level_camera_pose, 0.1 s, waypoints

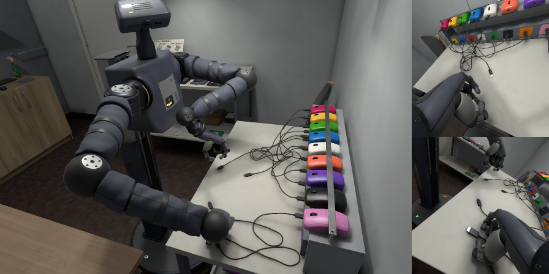R -36 675 527, -18 98 10, 32 -3 95, 12, tips 17 27 106, 17 67 108, 6 43 74, -10 40 66, -21 39 59. L -6 601 817, 1 97 -26, -94 -8 -33, 10, tips 17 -30 107, 18 -65 108, 6 -44 74, -10 -40 66, -21 -39 59. Base. Camera 672, -4 51 86, 100 8 0
R491669382482598510532497595012t500500500i500500500m500500500r500500500l500500500 L499650454501597474406492467010t500500500i500500500m500500500r500500500l500500500 B500500500

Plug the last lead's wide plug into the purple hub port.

R490669382482598510532496595013t499500501 L499650454500597474406491467010t500501500i500499500l500500499
